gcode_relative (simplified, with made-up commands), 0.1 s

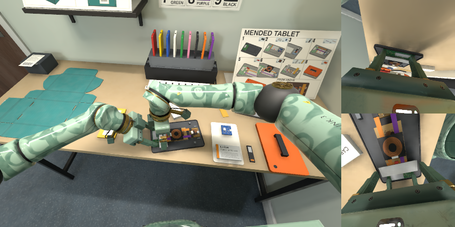R 455 5 31, 0 0 -100, -100 -7 0, 110. L 451 42 22, 5 -66 -75, 100 7 0, 64. Base. Head -4 52. Camera 152 -5 536, 62 -5 -78, -7 -100 0

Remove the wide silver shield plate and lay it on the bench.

T1 G91 G1 X0.1 Y0.0 Z-2.2
